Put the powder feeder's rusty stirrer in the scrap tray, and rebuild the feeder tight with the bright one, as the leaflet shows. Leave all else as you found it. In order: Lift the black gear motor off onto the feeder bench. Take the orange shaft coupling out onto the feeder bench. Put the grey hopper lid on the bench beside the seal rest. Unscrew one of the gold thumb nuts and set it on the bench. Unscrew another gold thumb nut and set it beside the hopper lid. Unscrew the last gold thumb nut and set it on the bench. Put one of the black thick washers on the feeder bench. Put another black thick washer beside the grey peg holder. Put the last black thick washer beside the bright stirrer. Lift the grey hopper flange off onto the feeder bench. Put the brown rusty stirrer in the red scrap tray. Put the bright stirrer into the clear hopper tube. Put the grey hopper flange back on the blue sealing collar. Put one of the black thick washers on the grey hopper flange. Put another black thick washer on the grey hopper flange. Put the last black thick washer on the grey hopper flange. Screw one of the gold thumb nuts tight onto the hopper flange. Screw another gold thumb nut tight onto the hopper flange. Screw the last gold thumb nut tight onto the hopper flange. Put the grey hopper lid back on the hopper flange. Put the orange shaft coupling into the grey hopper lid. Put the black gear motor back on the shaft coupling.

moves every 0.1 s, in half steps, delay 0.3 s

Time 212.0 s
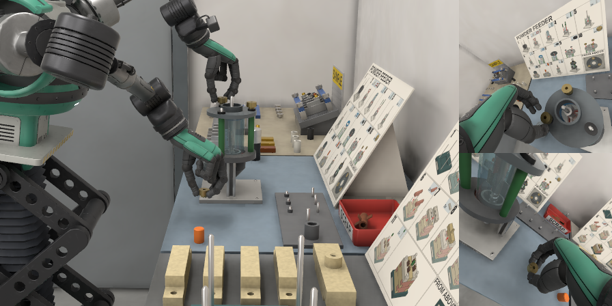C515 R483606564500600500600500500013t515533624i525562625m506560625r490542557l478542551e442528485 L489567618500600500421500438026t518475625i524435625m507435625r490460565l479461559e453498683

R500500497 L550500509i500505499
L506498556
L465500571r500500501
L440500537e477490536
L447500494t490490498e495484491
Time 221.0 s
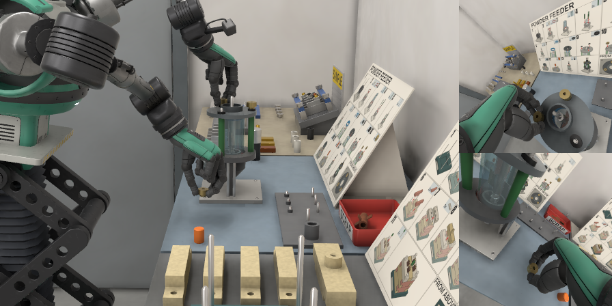C515 R483606564500600500600500500014t514533624i523562625m506560625r490543556l478542551e442528485 L492568613501600500441501419017t515472625i524440626m507440626r490460566l479461559e457497671

Li497514495m499513494r500500497l501499497
L501498502500514500500r500500497
L502498503500540500500r500500497l500500498
L502498503500560500500i497515494r500500497l500500498
L502498503500568500500
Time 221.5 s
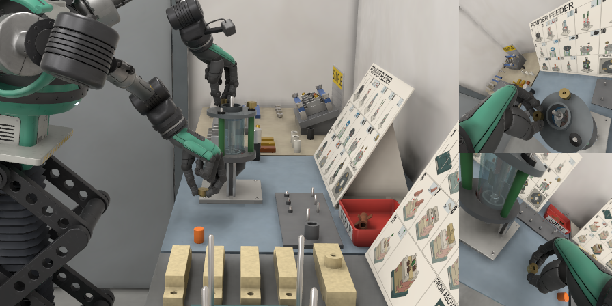C515 R483606564500600500600500500014t514533624i523562625m506560625r490543556l478542551e442528485 L491568613501600500441501419012t514468624i525441625m505441625r490460562l479461556e457497671

L503498500500566500500t500470488m501510495r500499497l500499498
L503498500500562500500e474506557
L503498500500548500500
L502498499500526500500t496470488m500508496r499499499l500499499
hold
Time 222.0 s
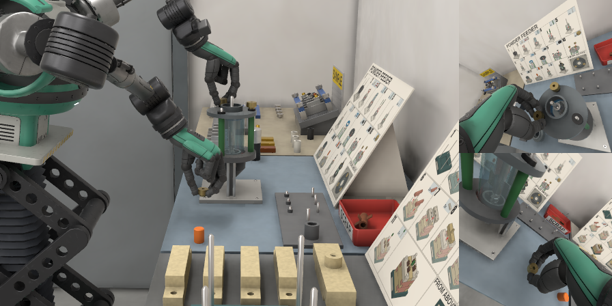C515 R483606564500600500600500500014t514533624i523562625m506560625r490543556l478542551e442528485 L491568613500600500411500455012t520468625i524440626m505443624r490460558l479460553e453498683

hold
Lt496477492i498512496m500506497r500499499
Lt498492498i499504499m500502499r501500500
Lt500501500i500499500m500499500
L502498499t500501500i500499500m500499500r500501500
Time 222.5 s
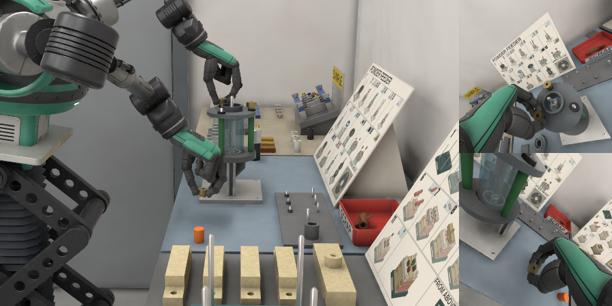C515 R483606564500600500600500500014t514533624i523562625m506560625r490543556l478542551e442528485 L491568613500600500403500475012t520468625i524440626m506442624r490458556l478459551e451499688

Lt500501500i500498500m500498500
Lt500501500i500497500m500498500
Lt499504499i500495500m500494500r500500502l500501501
Lt496505499i500495500m500492500r500501504l500501503
Lt496503499m500494500r500499505l500501503
Lt497500500r500501506l501501506
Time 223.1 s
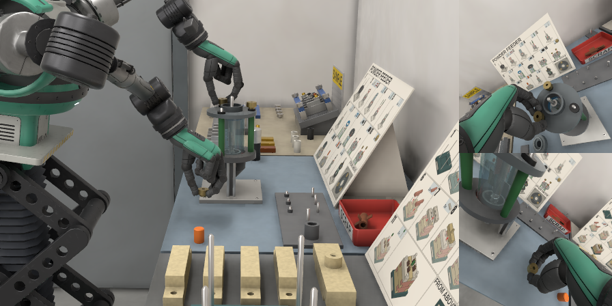C515 R483606564500600500600500500014t514533624i523562625m506560625r490543556l478542551e442528485 L492568613500600500403500476019t520472625i524436626m506439625r490459556l478459551e451499688

R500496500 L500496500t498499500l501501504
R500480503500504500500 L500478500t499499500r500501503l500500503
R502460506500508500500 L500458503t499499500m500500501r500500502l500500502
R507434509500512500500e506466508 L497444512500504500500
R512414511500516500500e508456514 L491446527500508500500
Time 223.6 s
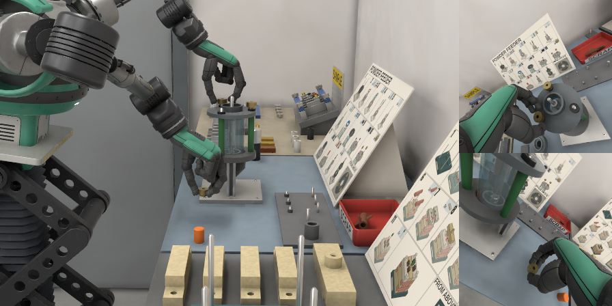C515 R483605564500600500600500500014t514533624i523562625m506560625r490543556l478542551e442528485 L492567613500600500403500476027t516474624i524432626m506432625r490460564l479461557e451499688

R508400514500520500500e508456514 L486470560500514500500r500500501l500500501
R503396513498520501500e508454517 L480502587500522500500
R499396511498520501500e505452519 L477536600501528502500
R501394514500522500500e507448525 L481554595503532500500
R504402525498522501500e520452538 L493582569501532502500
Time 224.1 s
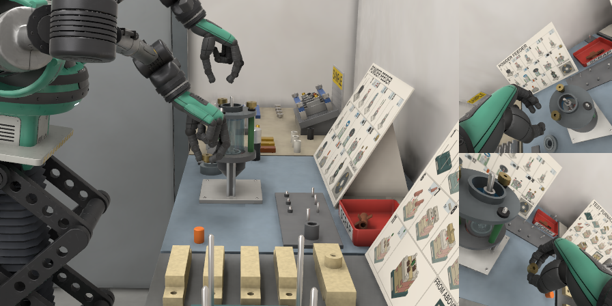C515 R485586567500600501599500486013t514533624i523562625m506560625r490543556l478542551e443520487 L490557621500600500401500483026t515474624i524432626m506432626r490460566l478461559e443498697

R512408541498522501500e533448561 L508598542500532500500
R523428564498524501500e547450582 L510608528500530500500
R527452583500524500500e554458600 L499610524500528500500
R524474588500520500500e549470604 L485608522500526500500e469558522
R521488581500516500500 L476602521500526500500
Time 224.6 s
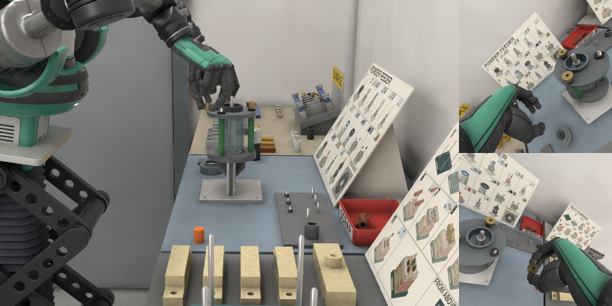C515 R486560574500600500594500467013t514533624i523562625m506560625r490543556l478542551e447507495 L488576639500600500401500511026t515474624i524432626m506432626r490460566l478461560e426516717

R515512554500512500500 L478580515500520500500
R508532529 L489554509499514498500
R505542509 L494528502
R501538502 L497510500500502500500
R499524498
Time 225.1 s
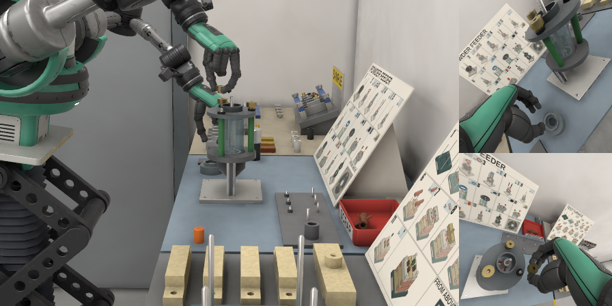C515 R491558592500600499588500453013t514533624i523562625m506560625r490543556l478542551e458501518 L484600644500600500405500532026t515474624i524432626m506432626r490460566l478461560e418528722

hold
hold
hold
hold
Lt499504501i499495501m500504497
Lt499516502i497482502m499516486
